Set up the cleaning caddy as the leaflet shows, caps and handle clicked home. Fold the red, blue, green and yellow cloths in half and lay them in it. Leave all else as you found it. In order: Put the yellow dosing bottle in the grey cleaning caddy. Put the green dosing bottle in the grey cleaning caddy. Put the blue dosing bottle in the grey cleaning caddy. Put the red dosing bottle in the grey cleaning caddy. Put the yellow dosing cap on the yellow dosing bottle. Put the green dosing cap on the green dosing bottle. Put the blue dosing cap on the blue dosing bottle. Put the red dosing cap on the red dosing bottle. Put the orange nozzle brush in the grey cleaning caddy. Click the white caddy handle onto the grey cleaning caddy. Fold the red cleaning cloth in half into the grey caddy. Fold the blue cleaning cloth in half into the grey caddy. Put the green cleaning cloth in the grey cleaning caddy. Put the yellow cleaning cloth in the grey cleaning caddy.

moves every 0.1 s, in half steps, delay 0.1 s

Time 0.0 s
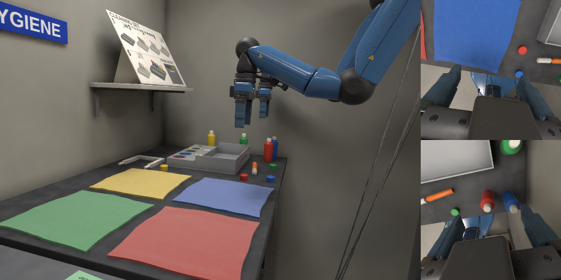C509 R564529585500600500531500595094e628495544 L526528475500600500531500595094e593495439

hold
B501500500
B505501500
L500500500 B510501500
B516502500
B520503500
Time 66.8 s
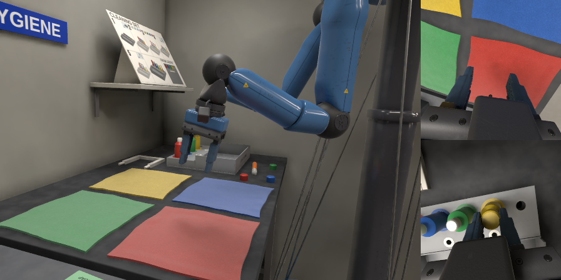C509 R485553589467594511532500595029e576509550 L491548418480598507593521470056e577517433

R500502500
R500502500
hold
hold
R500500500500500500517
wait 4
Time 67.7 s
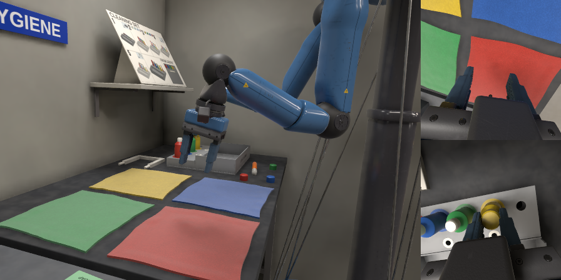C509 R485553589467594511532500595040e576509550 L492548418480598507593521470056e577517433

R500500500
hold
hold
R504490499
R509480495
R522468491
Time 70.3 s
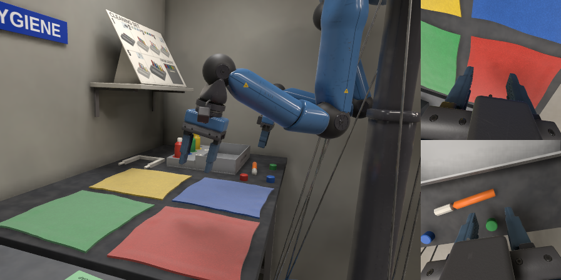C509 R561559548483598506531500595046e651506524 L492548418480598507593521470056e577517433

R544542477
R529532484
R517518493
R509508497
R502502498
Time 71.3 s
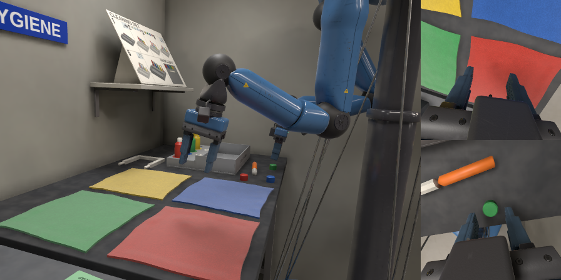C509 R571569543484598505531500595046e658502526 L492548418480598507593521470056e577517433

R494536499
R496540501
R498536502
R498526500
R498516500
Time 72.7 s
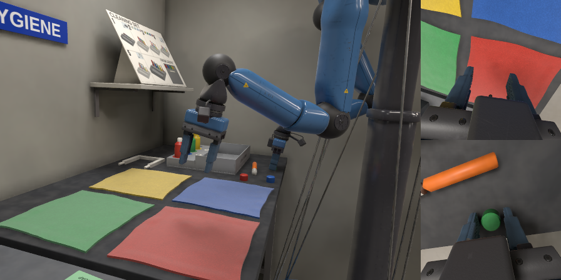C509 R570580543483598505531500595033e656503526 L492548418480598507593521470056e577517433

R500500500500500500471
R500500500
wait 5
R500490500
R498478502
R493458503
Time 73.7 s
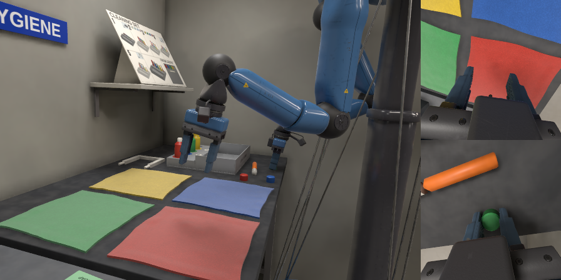C509 R569577544483598505531500595029e656503526 L492548418480598507593521470056e577517433

R489440502
R476430508
R459430516
R444440521
R433450526
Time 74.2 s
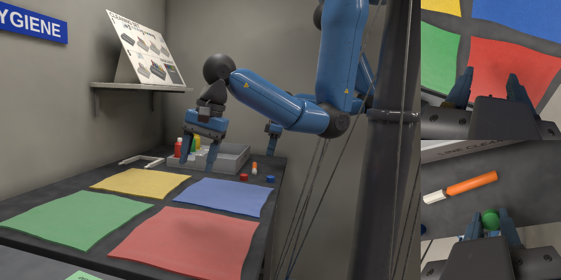C509 R563561546483598505530500595029e648507526 L492548418480598507593521470056e577517433

R423462528
R419472527
R418480529
R418484529
R416486529
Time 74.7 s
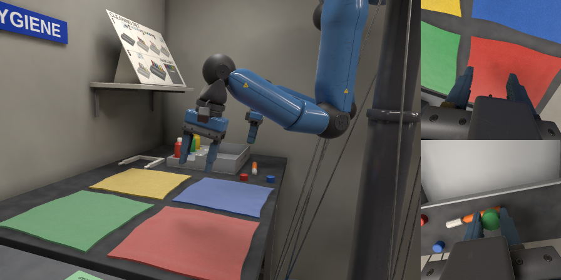C509 R541553553484599505531500595029e623516531 L492548418480598507593521470056e577517433

R414488529
R414488529
R417488527
R416488529
R416488529
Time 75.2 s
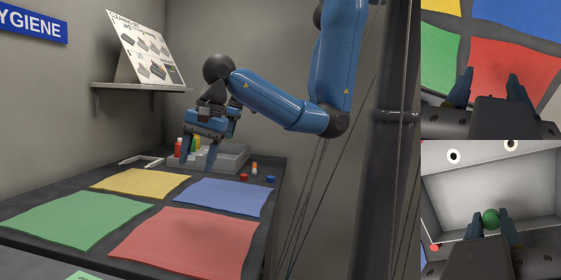C509 R515549562484599505530500595029e598516538 L491548418480598507593521470056e577517433

R416490529
R416492529
R416492529
R418492529
R427496527
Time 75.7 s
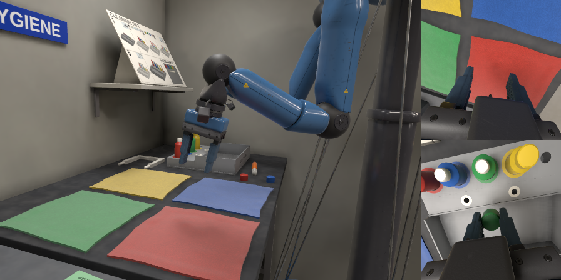C509 R494548569484599505530500595029e575510545 L492548418480598507593521470056e577517433

R438500522
R455500515
R474500508
R489502502
hold
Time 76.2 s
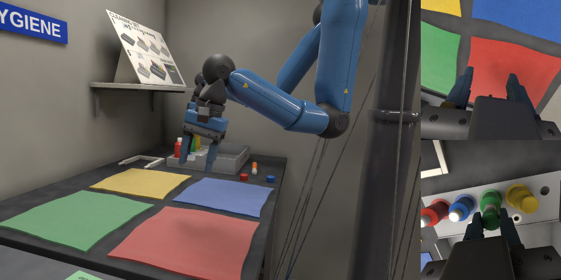C509 R481548573484599505531500595029e566505548 L491548418480598507593521470056e577517433

hold
hold
R500500502
R498502502
R494504501
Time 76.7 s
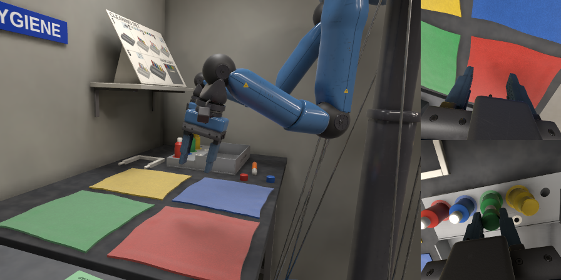C509 R481548574483598505531500595029e566505548 L492548418480598507593521470056e577517433

R494506501
R496512499
R500516500
R500514500
R500510500
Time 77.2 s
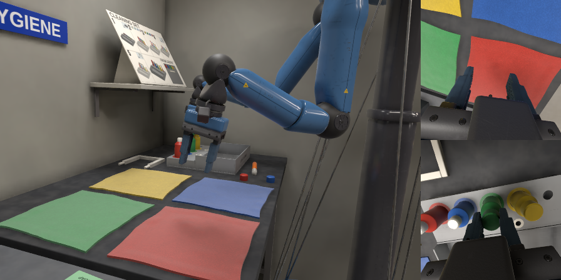C509 R480551574483598505531500595029e565504548 L491548418480598507593521470056e577517433

R500510500
R502510500
R502508500
R500510500
R500512500
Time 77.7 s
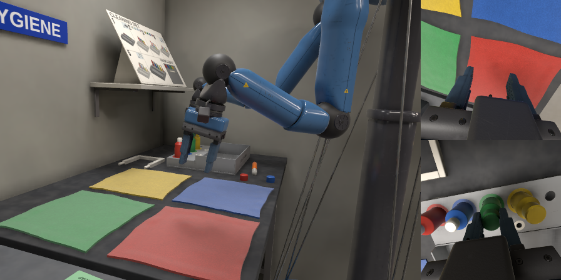C509 R479553574483598506531500595029e565504548 L492548418480598507593521470056e577517433

R502516500
hold
R500516500
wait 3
R502514500
hold
R500510500
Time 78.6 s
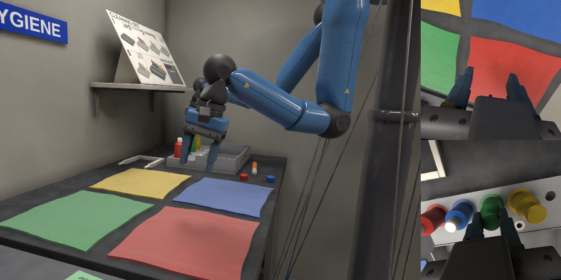C509 R480553574483598506531500595029e565505548 L492548418480598507593521470056e577517433

R500506500
R500502500
R500498500
R502494500
R502490500
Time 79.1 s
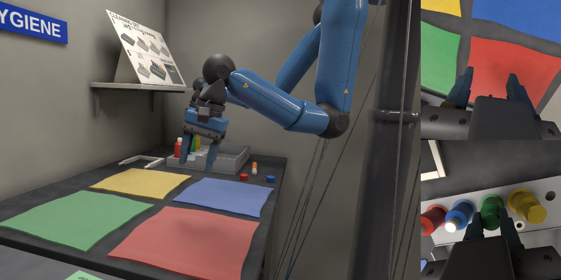C509 R480553574484598505530500595029e565505548 L491548418480598507593521470056e577517433

R500492500
R500494500
hold
hold
hold
hold
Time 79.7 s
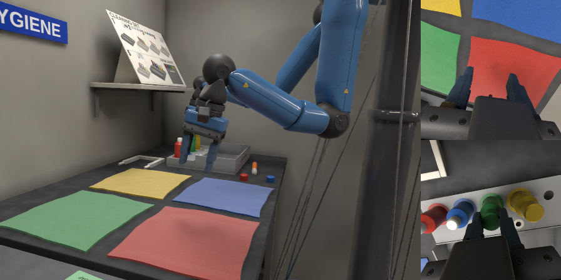C509 R480552574483598505531500595029e565505548 L491548418480598507593521470056e577517433

R500502500
R500504500
R500504500
R500504500
R500506500
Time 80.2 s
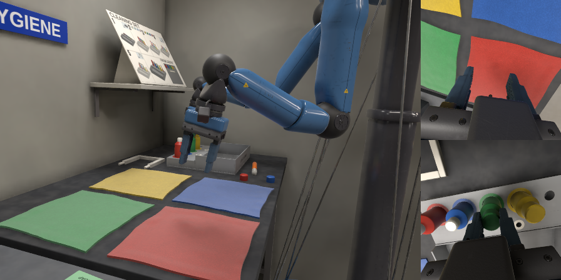C509 R480553574483598505531500595029e565505548 L492548418480598507593521470056e577517433

hold
hold
R500502500
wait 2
R502502500498500500516
hold
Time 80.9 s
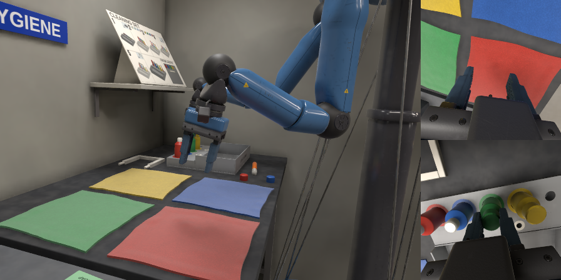C509 R480553574483598505531500595029e565505548 L492548418480598507593521470056e577517433

R500502498500500500500
hold
hold
hold
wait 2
R504490501
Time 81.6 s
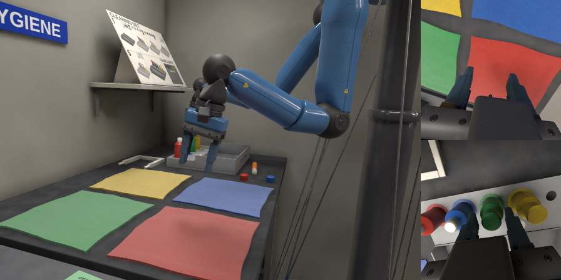C509 R480554574483598505531500595045e565505548 L492548418480598507593521470056e577517433

R511480498
R522468489
R536464479
R550480464
R563502449
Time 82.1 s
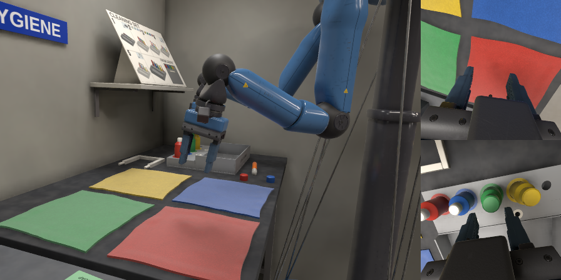C509 R487547569483598505531500595045e572508545 L491548418480598507593521470056e577517433

R568512444
R566512442
R565512440
R563512439
R561510437
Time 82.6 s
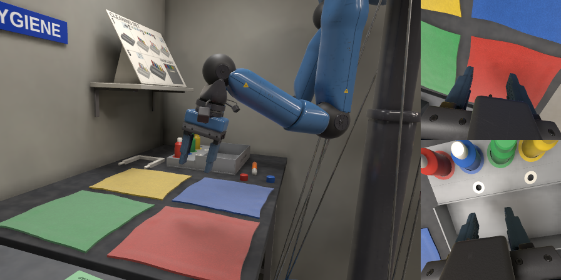C509 R506550553483598505531500595045e591515538 L492548418480598507593521470056e577517433

R559510437
R559510437
R559510437
R561510435
R561512435
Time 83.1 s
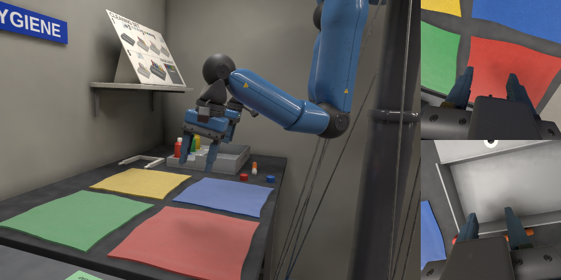C509 R524553534483598506531500595045e609517535 L492548418480598507593521470056e577517433

R559512437
R559510437
R559510437
R559510437
R559512437
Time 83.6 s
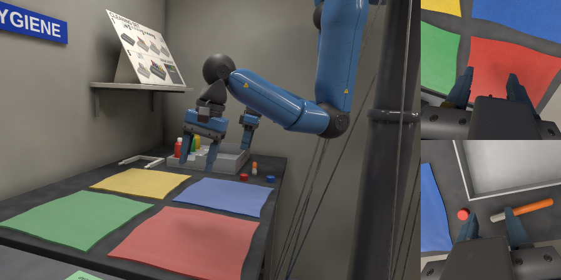C509 R539555518483598506531500595045e623516540 L492548418480598507593521470056e577517433

R559518437
R557528438
R554538444
R548542453
R541538462
